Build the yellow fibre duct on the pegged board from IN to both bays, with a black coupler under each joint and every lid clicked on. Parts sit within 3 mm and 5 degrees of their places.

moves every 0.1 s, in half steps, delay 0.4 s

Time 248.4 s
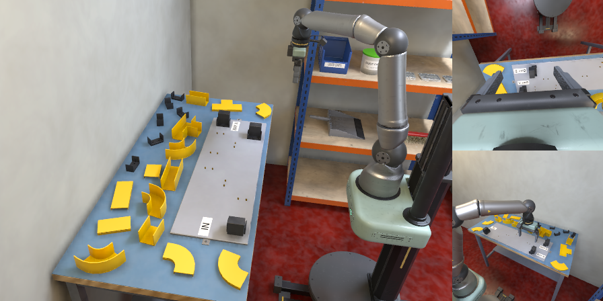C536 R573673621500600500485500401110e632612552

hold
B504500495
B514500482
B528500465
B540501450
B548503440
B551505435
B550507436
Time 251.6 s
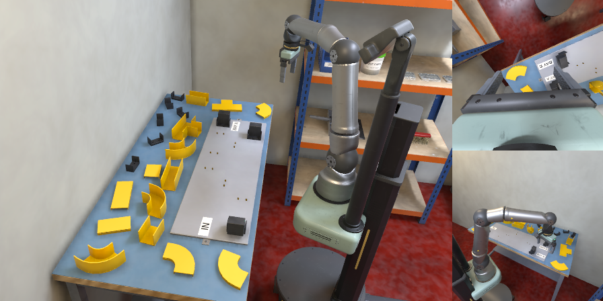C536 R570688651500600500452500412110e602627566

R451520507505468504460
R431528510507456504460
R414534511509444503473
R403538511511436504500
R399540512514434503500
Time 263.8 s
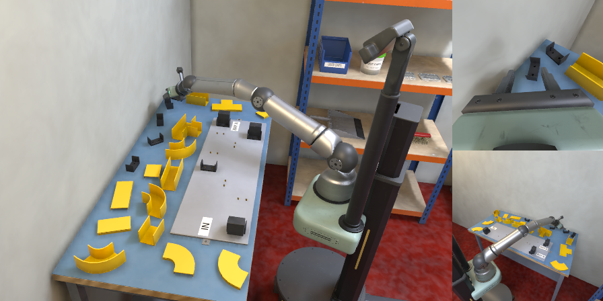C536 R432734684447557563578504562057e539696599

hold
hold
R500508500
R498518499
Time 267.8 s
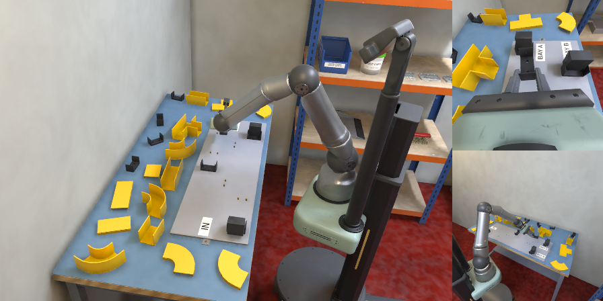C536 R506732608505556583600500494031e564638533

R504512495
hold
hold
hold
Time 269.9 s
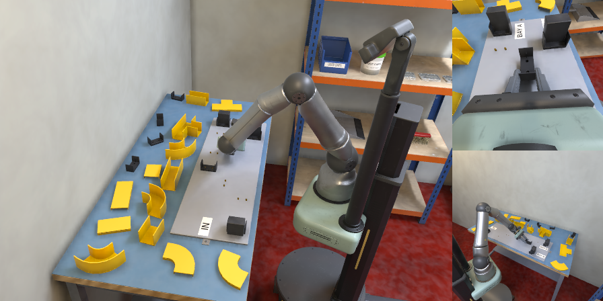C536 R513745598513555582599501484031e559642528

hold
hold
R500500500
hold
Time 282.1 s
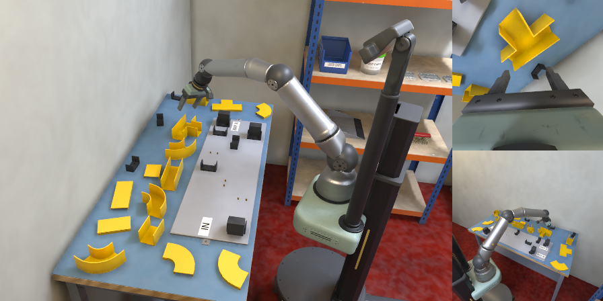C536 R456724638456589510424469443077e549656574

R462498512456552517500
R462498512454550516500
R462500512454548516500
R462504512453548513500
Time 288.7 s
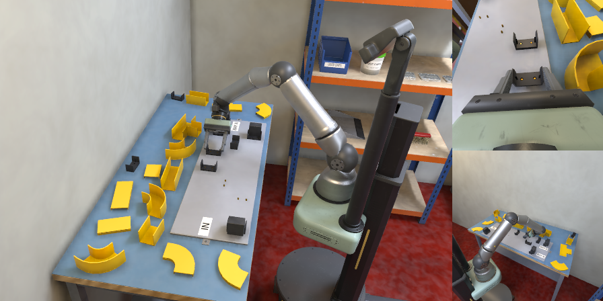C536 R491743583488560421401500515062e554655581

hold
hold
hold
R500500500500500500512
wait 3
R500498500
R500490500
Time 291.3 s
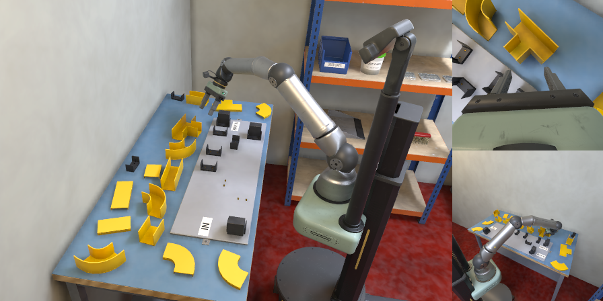C536 R478731650453584472453503588069e554662593

R474500626502552520500
R477502617499548521500
R483506600499540521500
R486510571500528517500
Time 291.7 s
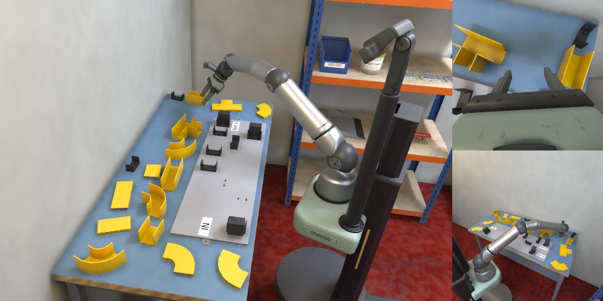C536 R472731678440580498492497600069e553673603

R491512544501516511500
R495510520500508506500
R498506506
hold
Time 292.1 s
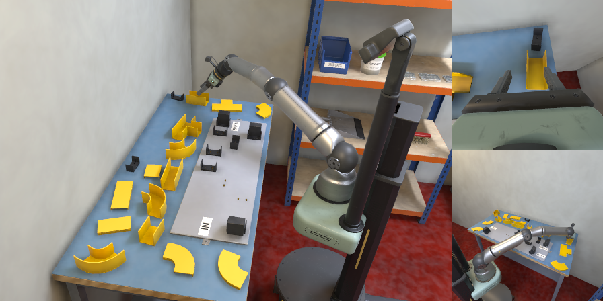C536 R468732700432571516522499598069e555687613

hold
hold
R500506500
R499516502
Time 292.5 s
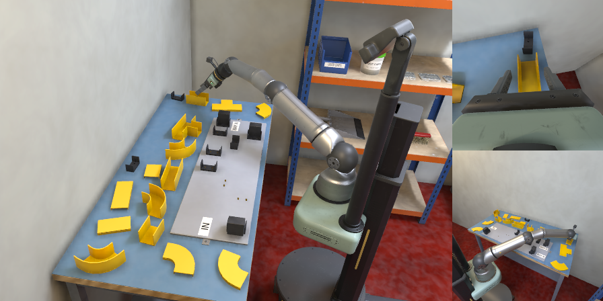C536 R467733702430569518525500597069e555689614

R499530502
R500540500
R500542500
R500536500501500498500
R500526500
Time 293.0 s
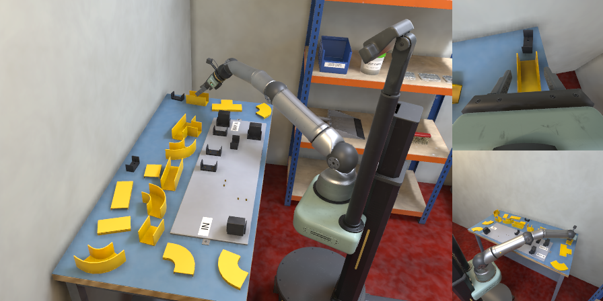C536 R467737702430569518525500597069e555691614

R498512499500500500477
R500504500
hold
hold
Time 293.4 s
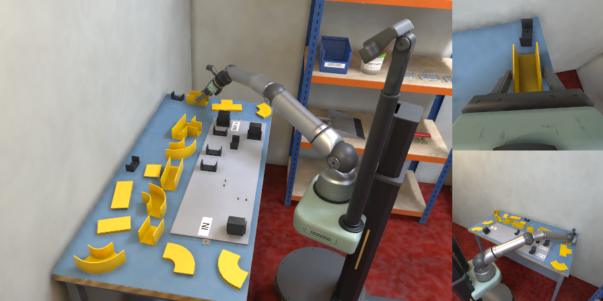C536 R467745702431570518525500597069e554693614

hold
R500492500500500500492
R501480496500498500500
R503458486501494496500e496478486
R505440474502492494500
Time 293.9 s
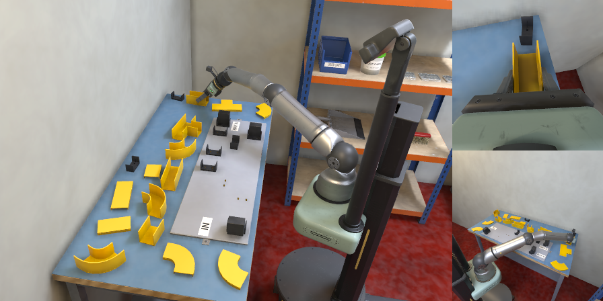C536 R467745702431570518525500597053e554693614

R504424457503486492500
R511416444502482488500
R511426430503476486500
R513444418503470484500
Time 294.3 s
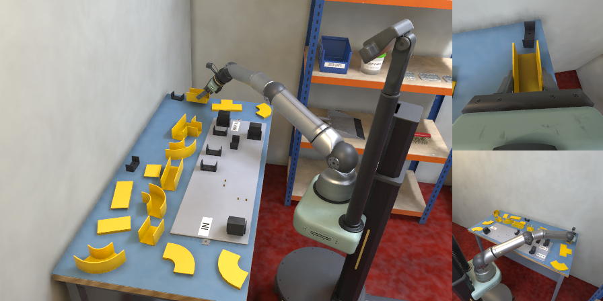C536 R468737699431571516522499598053e553687612

R517468402501464484500
R519484390500460483500
R519496384500456483500
R520502380499454485500
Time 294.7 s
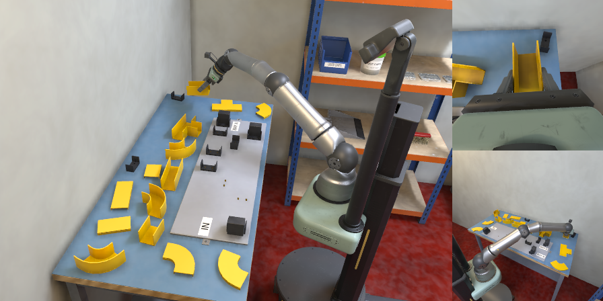C536 R470721684437577507504495600053e554673603

R521504378498452489500e503458448
R521502378497452490500
R518502379494452492500
R520500380491452495500
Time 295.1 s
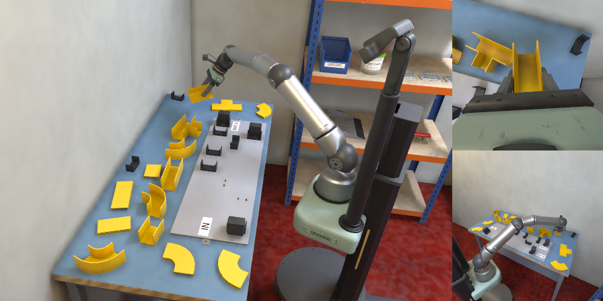C536 R475719659447584488471495596053e555660591

R520502380491452497500
R520500380489452501500
R520500380489454502500
R522500381488454504500
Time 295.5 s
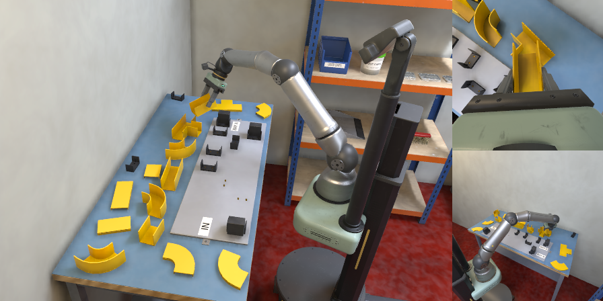C536 R479719633460586468439501579053e557651581

R520502380485454506500
R518510386485458507500
R517526394484462509500
R519538403483464511500
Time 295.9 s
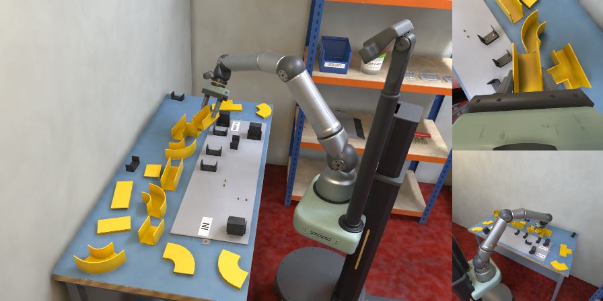C536 R484719606473582450415505553053e561645574

R514546422486472510500
R509546444489480507500
R505536468494488504500
R503522486
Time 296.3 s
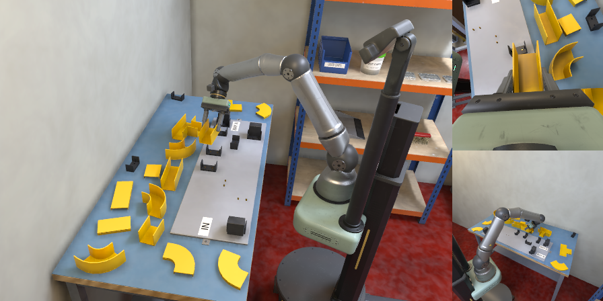C536 R489724583485574434403502525053e562643570

R502510494
hold
hold
hold
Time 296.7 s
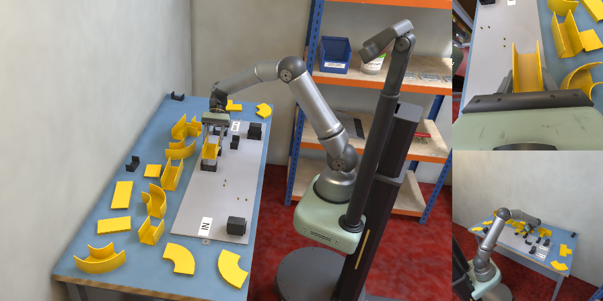C536 R490732574489570429401500515053e560645570

R499504502498498499500
R499508502496498501500
R499516502
R500518500e488508498
R500520500
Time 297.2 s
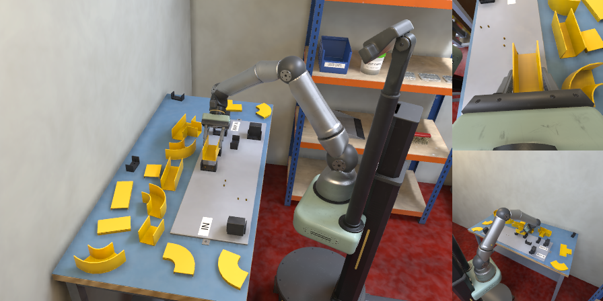C536 R490733574490569429401500515053e559645570

R500522500
R501520503
R500516500
R500510500
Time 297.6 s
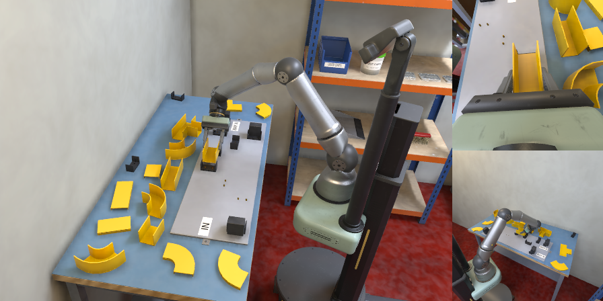C536 R490736574490568428401500514053e557647571

R500508500
hold
hold
R500500500
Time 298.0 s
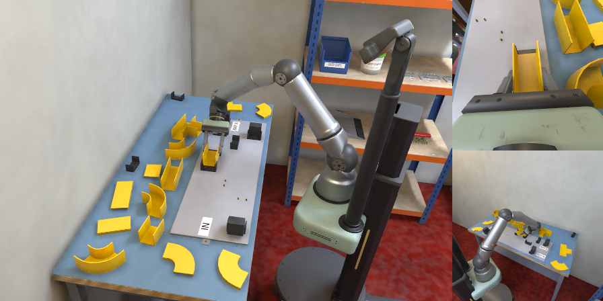C536 R490740574490568428401500514053e555649572

hold
hold
hold
R500500500500500500513
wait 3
R500498500
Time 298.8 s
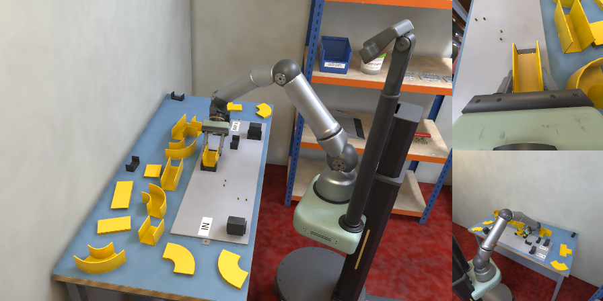C536 R490740574490568428401500514058e555649572

R500490500
R500476500
R500458500
R499446502502498501493
R497444508504496506500
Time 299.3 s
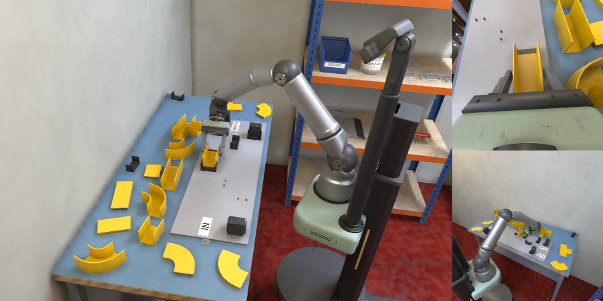C536 R490739574490568428401500514066e556648572

R494450519508490513500
R488464536515482524500
R483482549522472535500
R477496560528466541500
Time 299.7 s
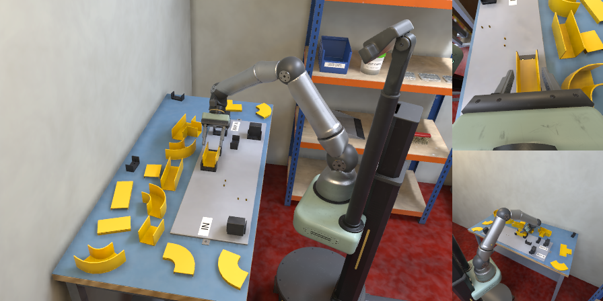C536 R490729575489569429401498513059e560644570

R475502567532460543500
R474504569534458543500
R474504569536458542500
R476502570537456540500
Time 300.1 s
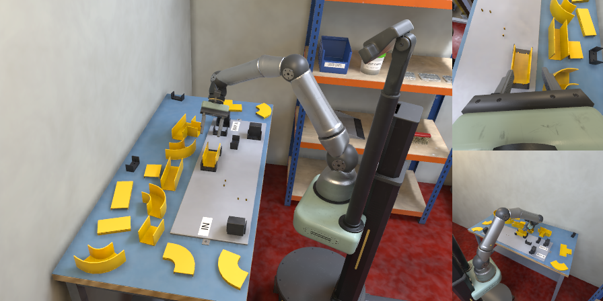C536 R486724585484577438404473491059e562644571

R476502570538454536500
R474504569540454533500
R474502569540454531500
R476500570543452529500
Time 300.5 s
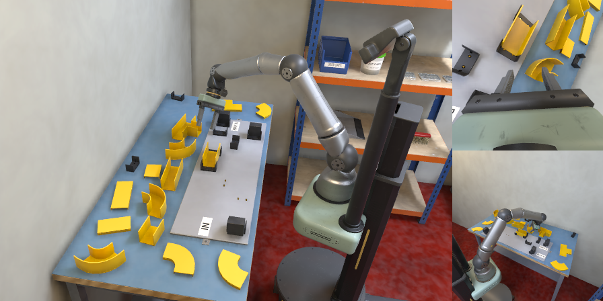C536 R480724601476585453426453452059e562645575

R476500570543452528500
R474502569545452524500
R475502572545452522500
R474498569546452520500
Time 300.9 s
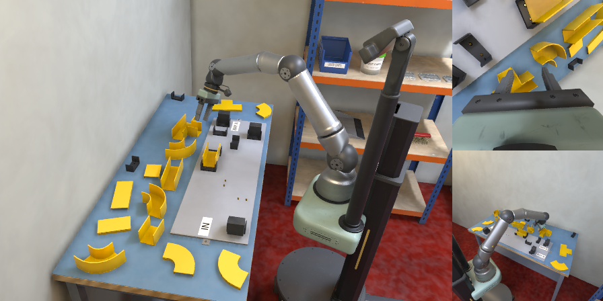C536 R475725617469590471462460417059e561647579

R476500570547452516500
R475500567549452512500
R476498570549452511500
R476498570550452509500
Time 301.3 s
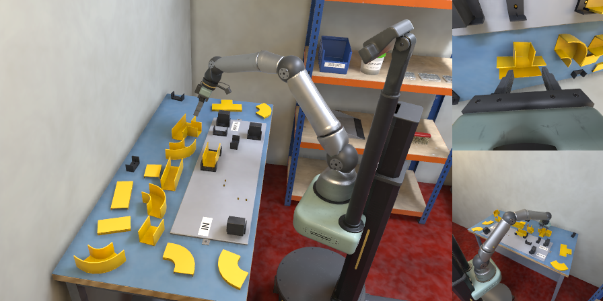C536 R469725632460591489502489401059e561650583

R475498572552454507500
R473498571554454504500e488520515
R474498569553454499500
R477498568554456497500
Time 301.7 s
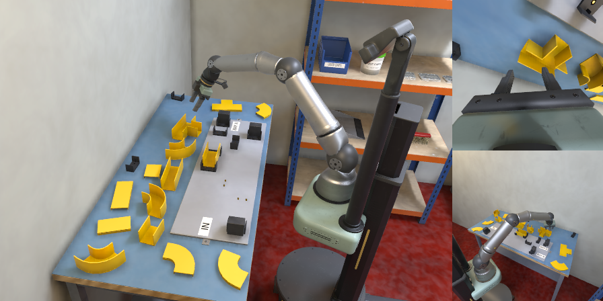C536 R463725648454588507538526411059e560654588

R478498571556458498500
R476496570556460496500
R475496567556460492500
R476496570557462488500
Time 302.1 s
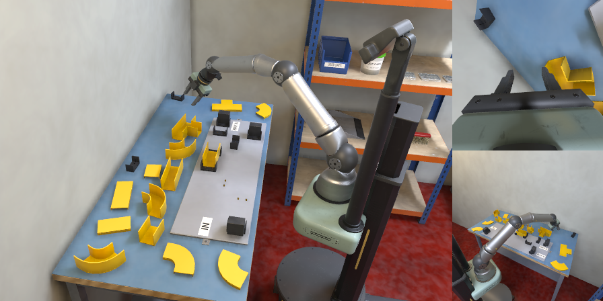C536 R458724663448582524563556447059e557659593

R477496568558464486500
R477496568558466486500
R477498568558468484500
R476508570560470480500
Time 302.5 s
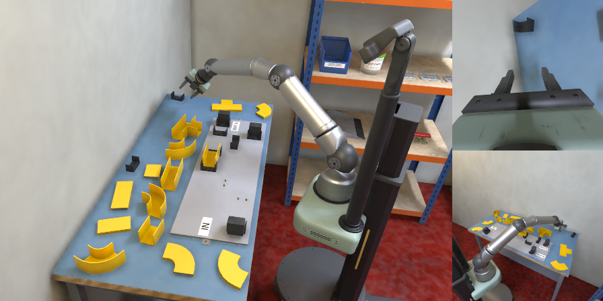C536 R452723679442571540576564496059e555667598

R477518568560472480500
R477534568560474478500
R479544562556478479500
R481548549546484482500
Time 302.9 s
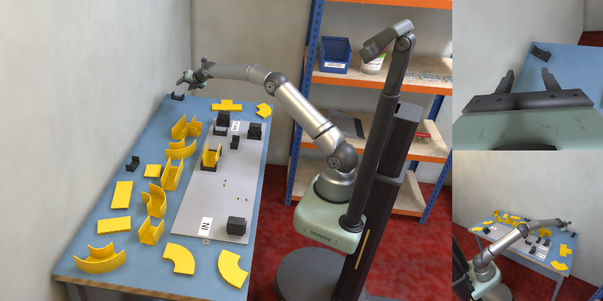C536 R447723694439558554579545542059e551678604

R488542536534488486500
R491530520520494492500
R499518510510498497500
R497506501
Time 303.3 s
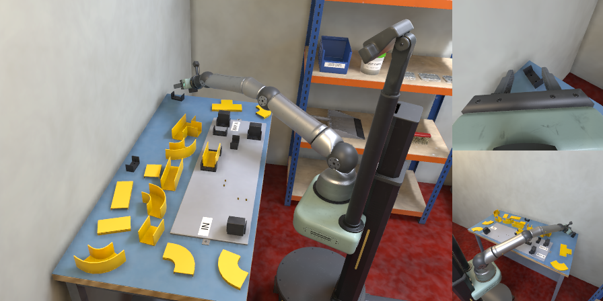C536 R443732708437543564574509567059e546698609

hold
R500502500
hold
hold
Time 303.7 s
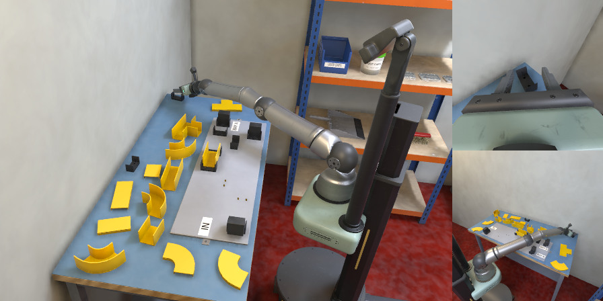C536 R441737711436539566572500570059e545707610

R500508500
R500516500
R500530500
R500540500
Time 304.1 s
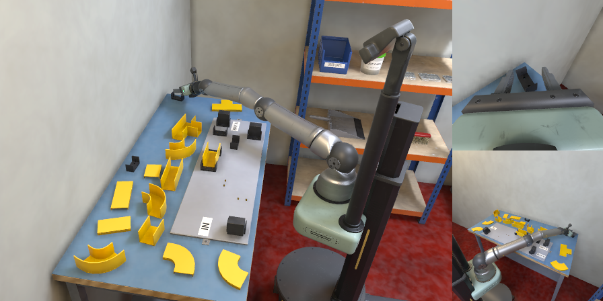C536 R441737711436539566572500570059e545707610

R499542502
R499536502
R502524501
R500512500500500500465
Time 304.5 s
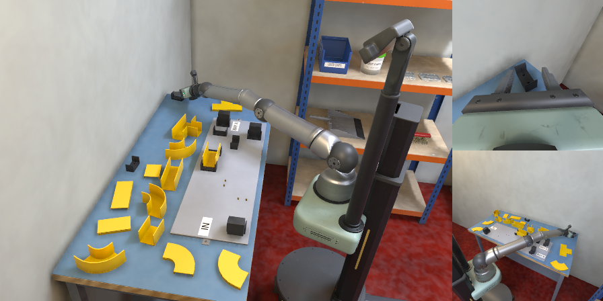C536 R441743711436539566572500570059e545710610

R500504500
hold
hold
R500498500
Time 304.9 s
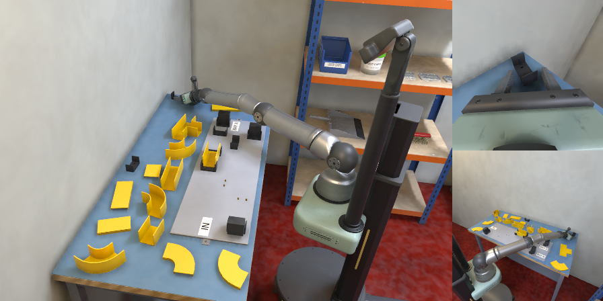C536 R441748711436539566572500570059e544714611

R501490498500502500492
R501478496501502498500
R503458484500504494500
R509438474499510489500
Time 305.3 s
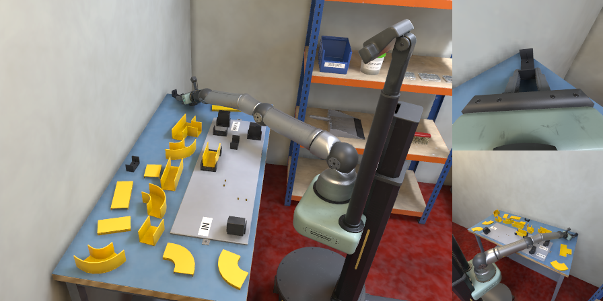C536 R441749711436539566572500570031e545713611

R517420455500514483500
R526418443501518479500
R531430428501520484500
R531452416500520487500e471414387
